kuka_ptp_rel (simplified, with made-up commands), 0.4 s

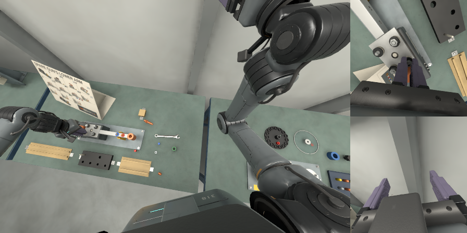R joints 43 5 -5 136 8 -97 -1, 538 -240 669, 99 0 -14, 0 -100 0, 94. L joints 76 69 -95 87 -72 -4 134, 447 491 153, 0 0 -100, -44 90 0, 12. Torso joints 583. Base. Camera 211 -11 827, 30 -7 -95, -21 -98 0

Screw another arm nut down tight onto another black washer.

R: PTP_REL {A1 -0.86, A2 0.06, A3 -0.01, A4 0.31, A5 0.03, A6 0.55, A7 0.02}
L: PTP_REL {A1 1.81, A2 -0.21, A3 -3.49, A4 0.01, A5 1.86, A6 0.64, A7 -49.20}
L: GRIP(0.0)
SET_torso({t1 4.2})
